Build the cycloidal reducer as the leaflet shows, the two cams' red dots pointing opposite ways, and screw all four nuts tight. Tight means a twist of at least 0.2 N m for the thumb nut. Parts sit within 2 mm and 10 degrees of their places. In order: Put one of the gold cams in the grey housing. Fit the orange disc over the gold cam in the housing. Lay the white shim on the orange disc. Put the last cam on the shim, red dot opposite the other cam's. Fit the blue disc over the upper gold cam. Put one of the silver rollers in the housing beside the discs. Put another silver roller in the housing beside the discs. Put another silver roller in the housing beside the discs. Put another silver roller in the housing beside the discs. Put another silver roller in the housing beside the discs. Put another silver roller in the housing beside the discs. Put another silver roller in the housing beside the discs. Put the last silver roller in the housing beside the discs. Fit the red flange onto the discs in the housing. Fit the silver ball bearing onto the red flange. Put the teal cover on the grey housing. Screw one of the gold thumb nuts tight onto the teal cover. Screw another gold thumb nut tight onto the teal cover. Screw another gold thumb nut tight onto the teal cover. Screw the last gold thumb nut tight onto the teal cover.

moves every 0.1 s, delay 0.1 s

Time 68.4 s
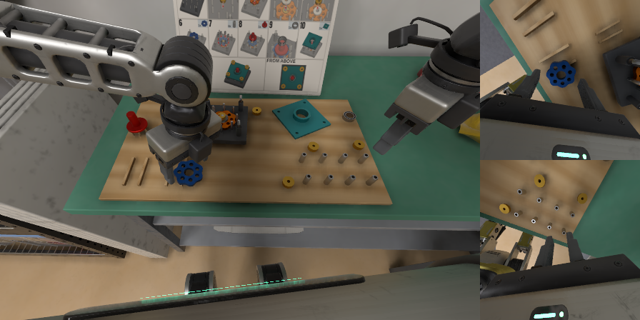C556 R564569303500600500581500558026e625524266 L473588302479598500566514574074e414518293 E494556

L500508500
L500507500
L500507500
L500507500
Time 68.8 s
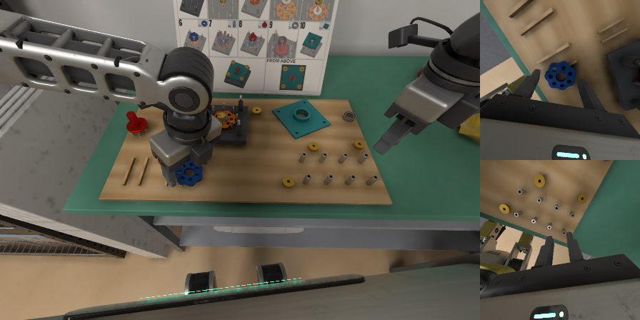C556 R564569303500600500581500558026e625524266 L473591302479598500566514574074e414520294 E494556

L500505500
hold
hold
L500500500500500500460
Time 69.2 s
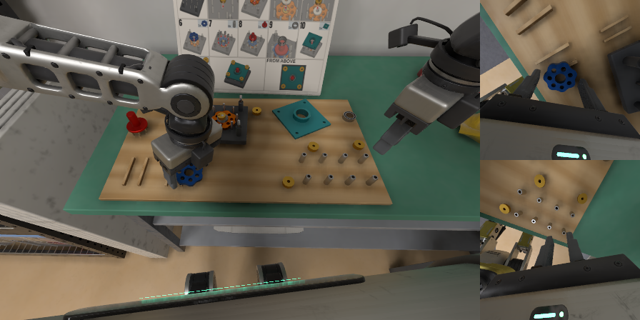C556 R564569303500600500581500558026e625524266 L473593302479598500566514574074e414521294 E494556

L500500500500500500460
L500500500500500500460
L500500500500500500490
L500500500500500500490
L500500500500500500490
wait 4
L502494504500499499500
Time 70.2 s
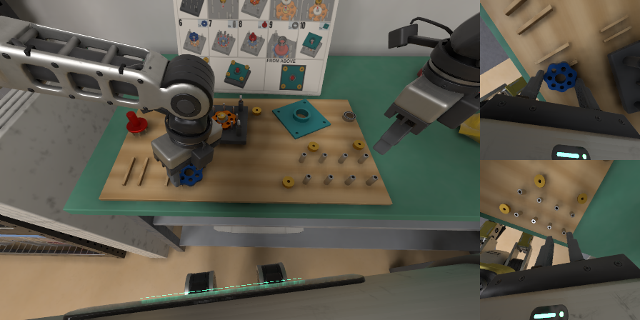C556 R564569303500600500581500558026e625524266 L473593302479598500566514574061e414521294 E494556

L504487510500498498500
L508477519500495497500
L512468527500493496500
L515463533500493495500e508483501
